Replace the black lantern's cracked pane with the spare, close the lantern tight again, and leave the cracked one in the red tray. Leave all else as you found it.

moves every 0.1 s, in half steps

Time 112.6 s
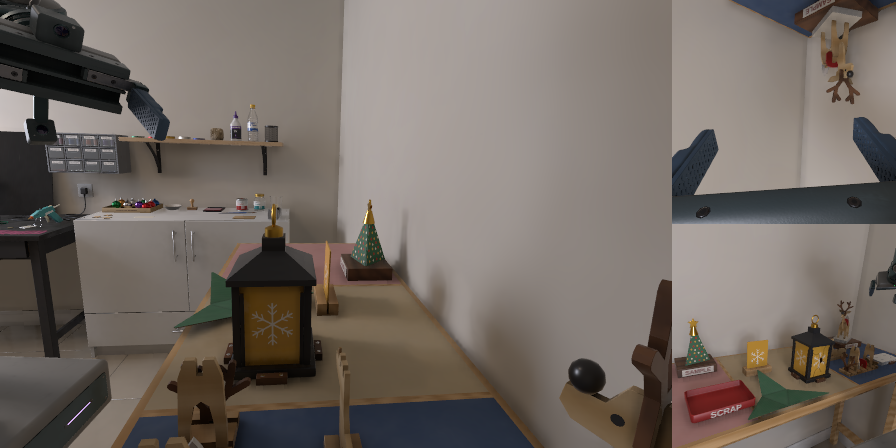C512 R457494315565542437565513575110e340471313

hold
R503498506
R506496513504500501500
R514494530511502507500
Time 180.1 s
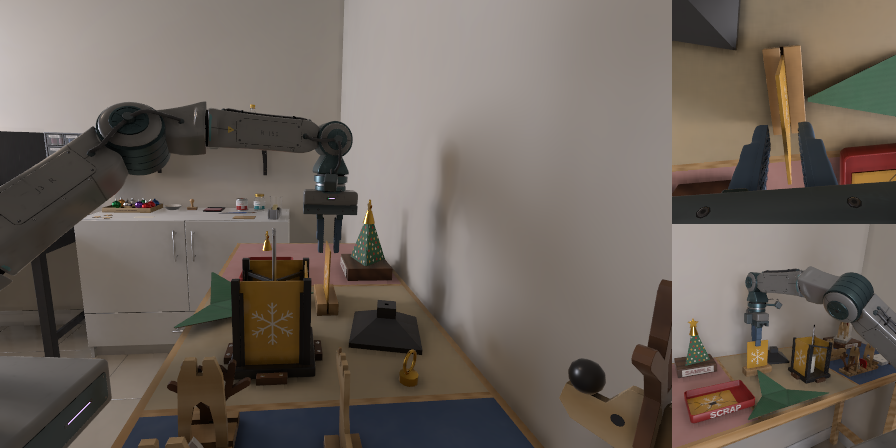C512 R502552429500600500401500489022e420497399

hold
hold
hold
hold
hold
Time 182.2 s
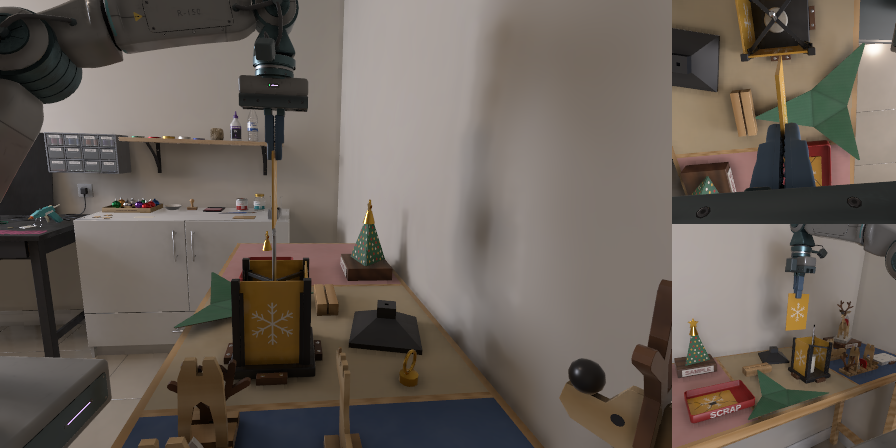C512 R478503401500600500401500489002e398471376

R444514408
R462530420
R481538442
R491536463
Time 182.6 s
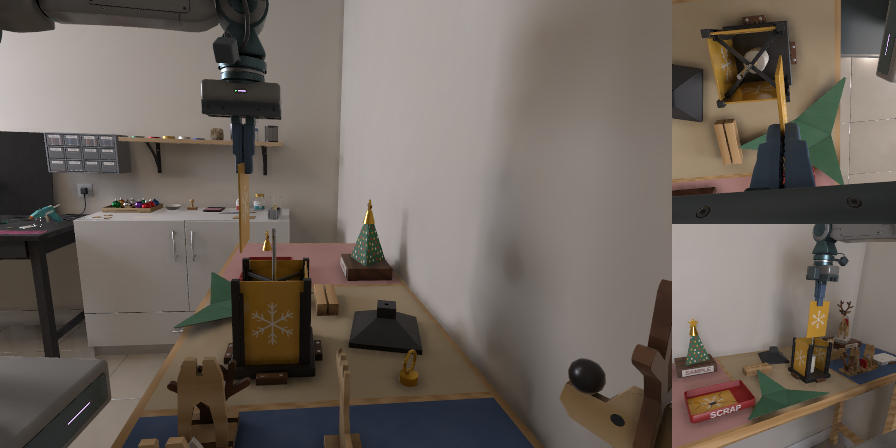C512 R470509384500600500401500489002e387463358

R500526482
R501516494
hold
hold
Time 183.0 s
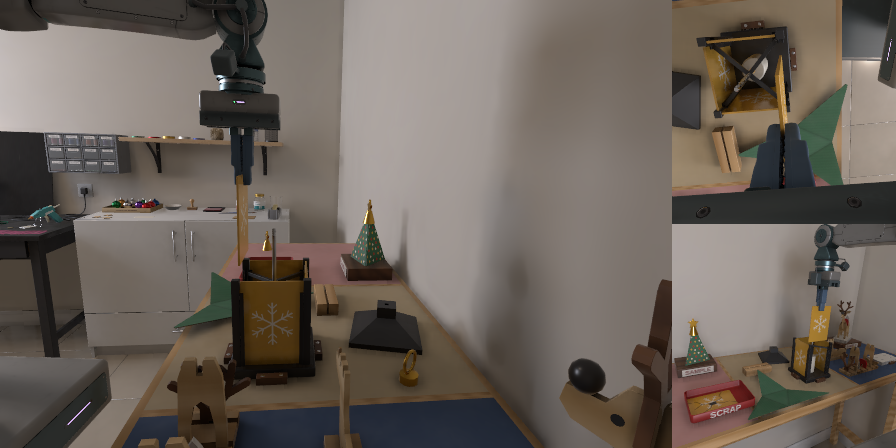C512 R470513382500600500401500489002e386463356

hold
R500500498
R501502492
R500506486
R501508480
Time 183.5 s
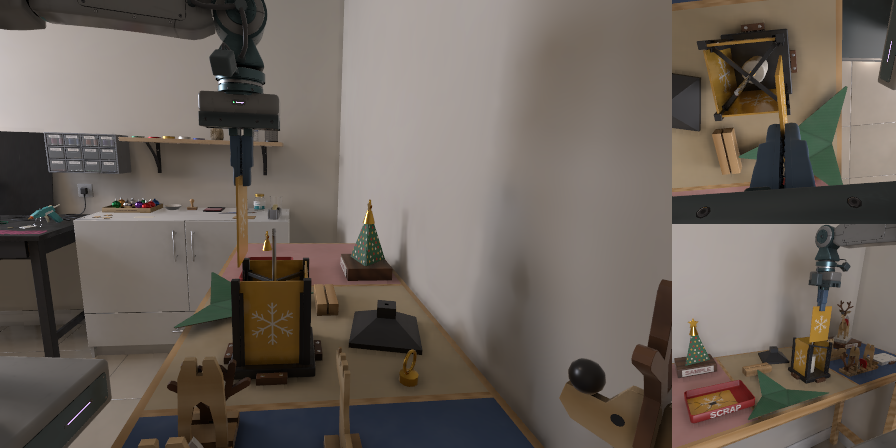C512 R470513380500600500401500489002e386463354

R502512482
R500514486
R501514492
R499514496
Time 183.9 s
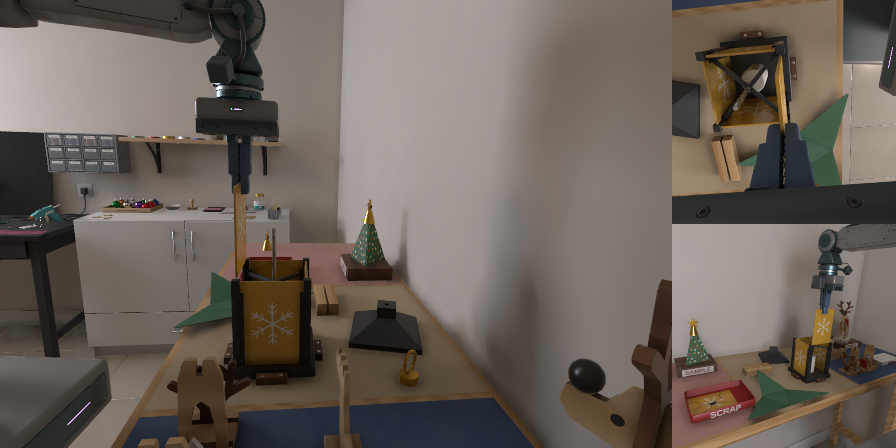C512 R470516377500600500401500489002e386462352

R500512500
R500508500
hold
hold
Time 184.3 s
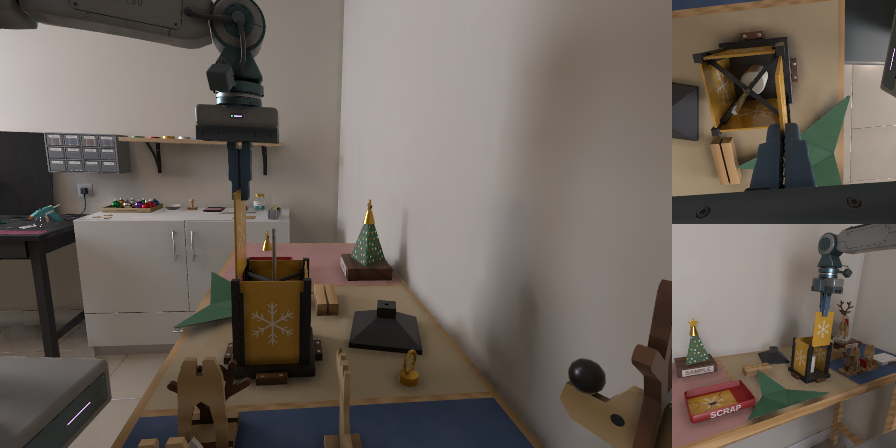C512 R470518377500600500401500489002e386462352

hold
R500504500
R500508500
R500514500
R500516500
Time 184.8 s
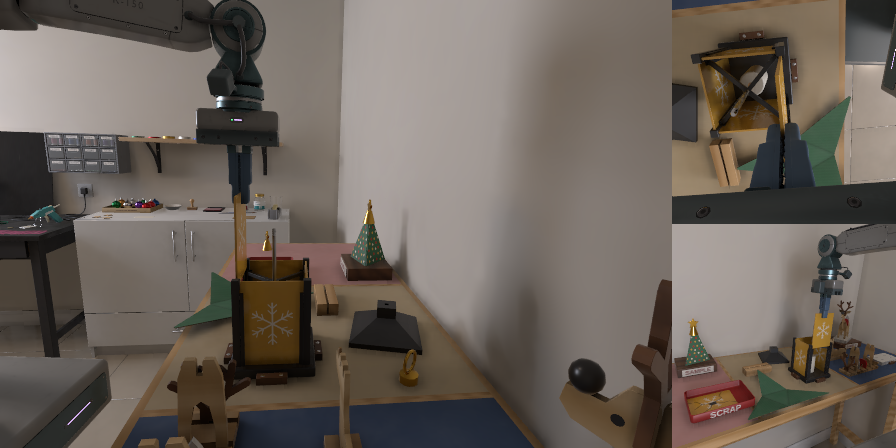C512 R470520377500600500401500489002e386462352

R500516500
R500512500
hold
hold
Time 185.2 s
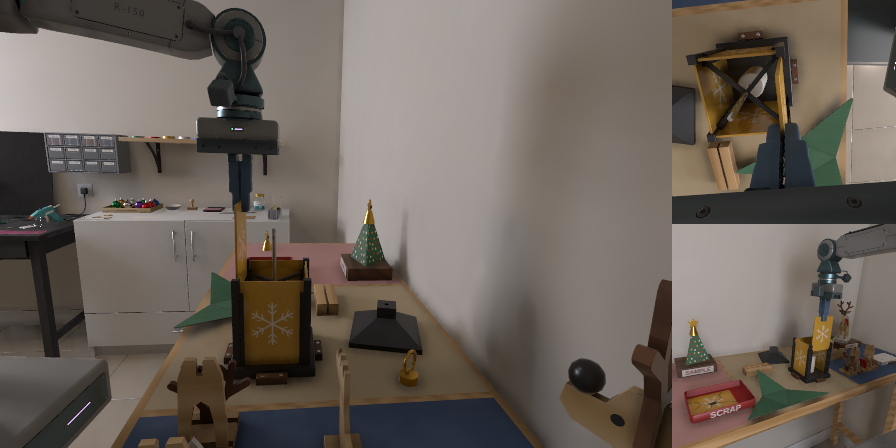C512 R470522377500600500401500489002e386462352

hold
R500504500
R500510500
R500522500
R498534498e497502508
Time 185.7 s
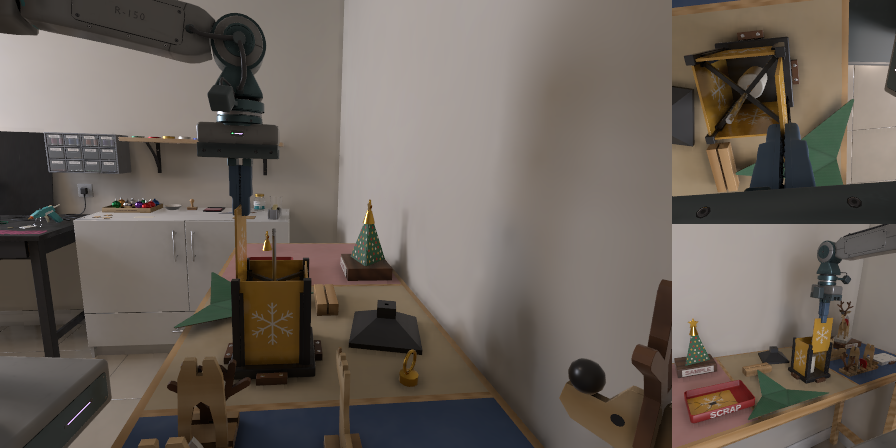C512 R470525377500600500401500489002e386462352

R498548498
R500558500
R500564498
R500564498
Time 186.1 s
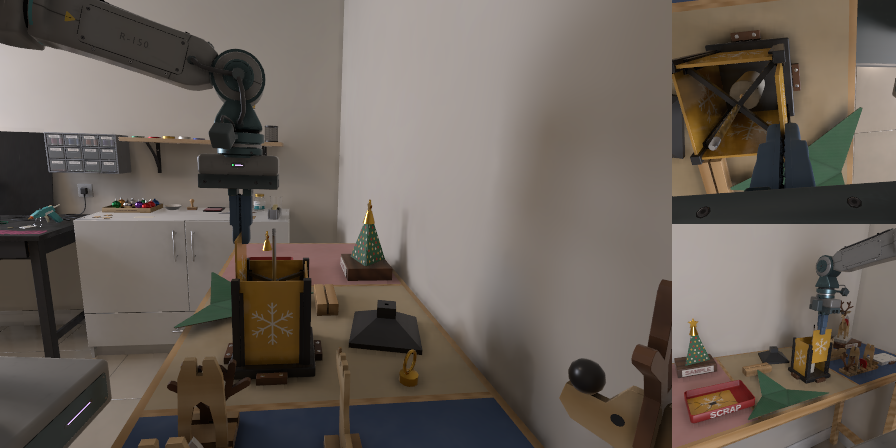C512 R470537377500600500401500489002e386463356

R500558498
R500550498
R500538498
R500524498
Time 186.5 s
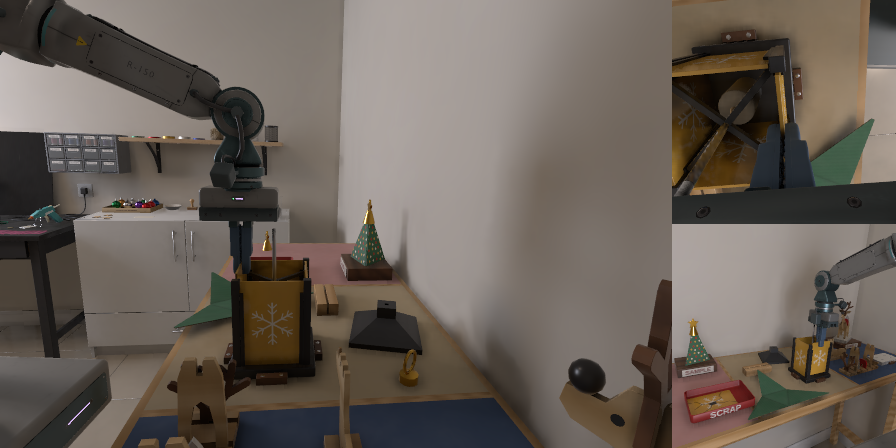C512 R470547377500600500401500489002e387464359

R500514498
R500508500
hold
hold
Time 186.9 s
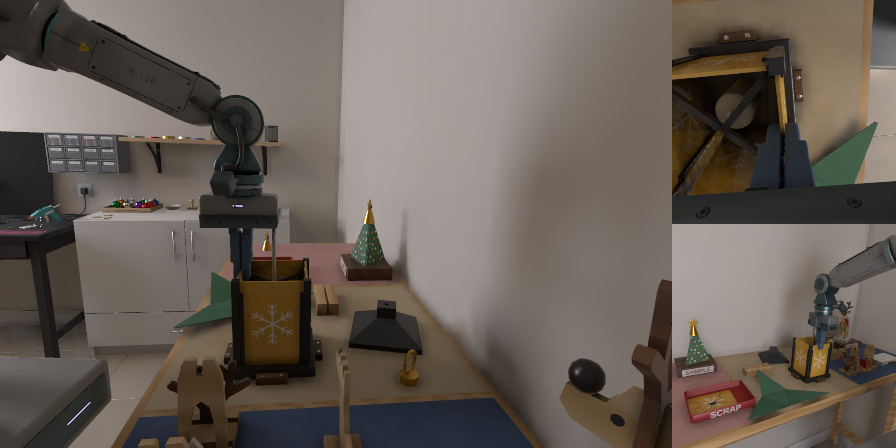C512 R470549377500600500401500489002e388464360

hold
R500500500500500500520
hold
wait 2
R500498500
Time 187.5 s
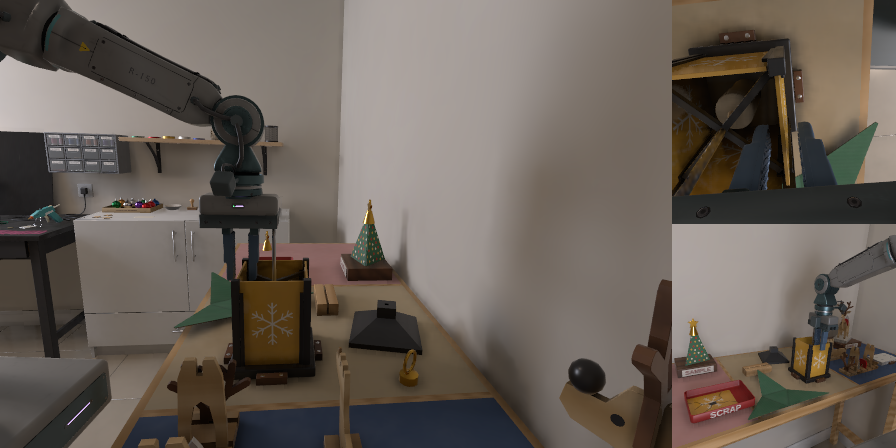C512 R470549377500600500401500489022e388464360

R500490500
R498476500
R494454501500498500500
R493432505500492498500
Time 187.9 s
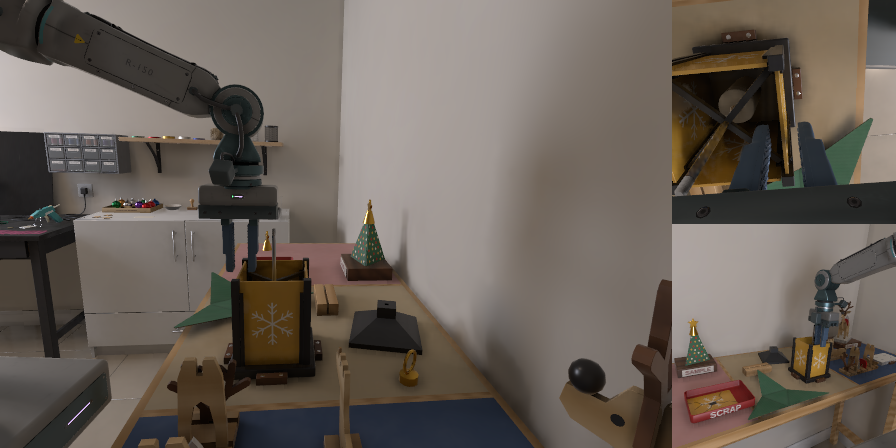C512 R469544377500600499401500488022e387463357

R496410513499484492500
R503400520498474488500
R524404529496464486500
R547418538494456483500
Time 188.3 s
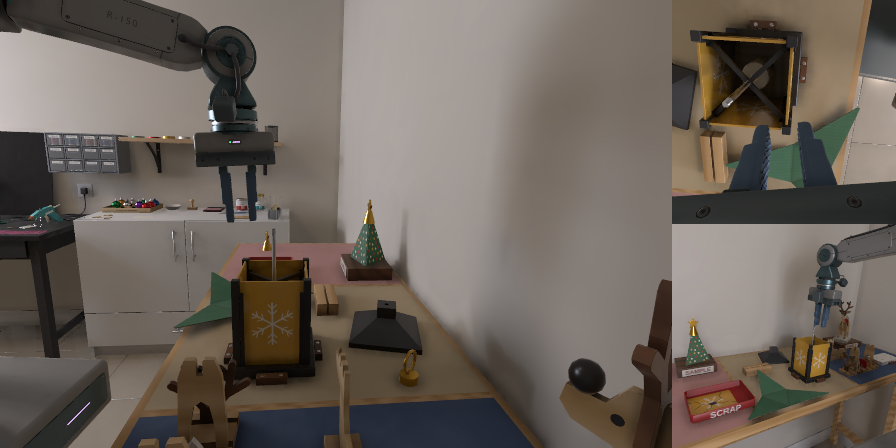C512 R471524381508600499405508471022e385462349

R575448547490452481500e518516591
R595476546487450479538e534526607
R608510545485450480500e549534597
R610534538485450480500e554536574
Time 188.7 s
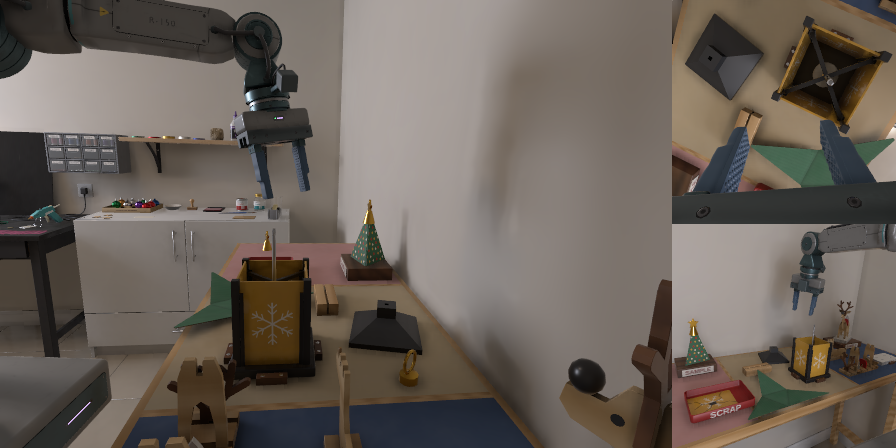C512 R488518391523597496423516439060e391467368

R604556529483450480500e552534560
R598572526481450480500
R589584521479452480500
R582592514477452481500
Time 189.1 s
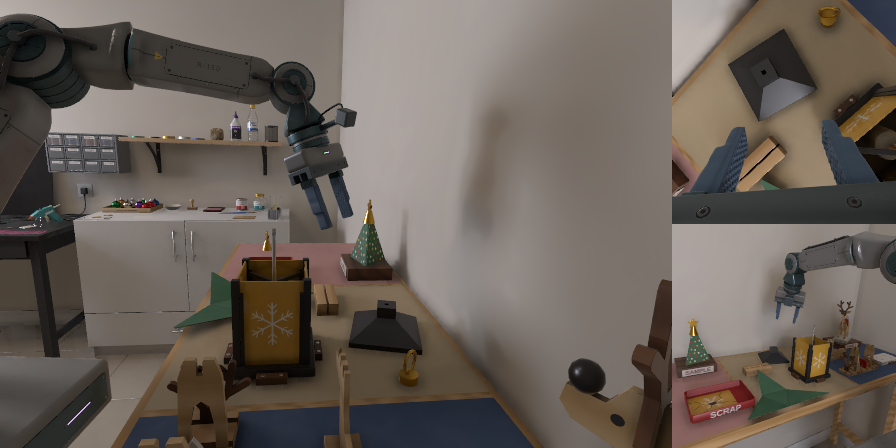C512 R509531397538592494452514414060e401474379

R572600509477456481500
R563604504478460483500
R550598500482468486500
R540586499487476490500
